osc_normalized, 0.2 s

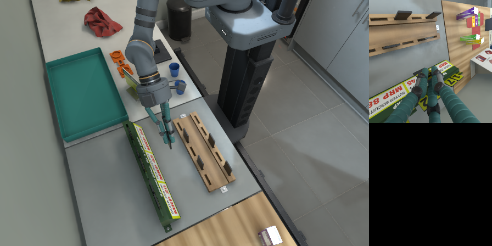R 520 398 1008, 0 61 -80, -50 69 52, 10. Camera 632 765 1722, -22 -48 -85, -91 42 0

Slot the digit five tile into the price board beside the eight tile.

[0.149, -0.254, 0.008, 0.000, 0.000, 0.000, 1.00]
